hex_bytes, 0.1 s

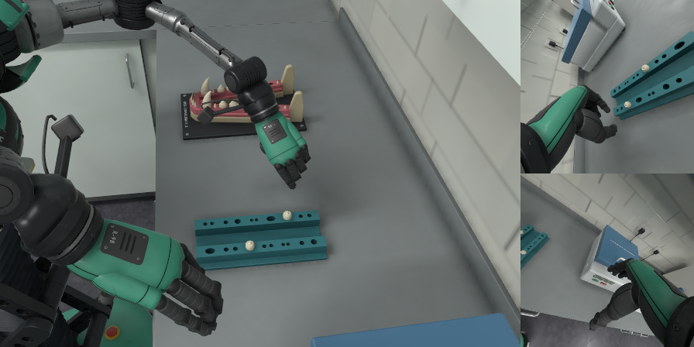R -100 477 275, 0 100 0, 100 0 -4, 96, tips 15 -12 123, 21 106 124, 4 106 125, -13 107 122, -28 104 102. L 73 689 674, 31 94 12, -38 1 93, 15, tips 15 -26 125, 15 -68 126, 6 -43 74, -10 -40 66, -21 -39 60. Camera 800, 2 71 70, 100 -3 0

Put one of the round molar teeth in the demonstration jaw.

8008008008008008000008008008008008008008008008008008008008008008008257A283785F8038C4D94800800800800800800800800800800800800800800800
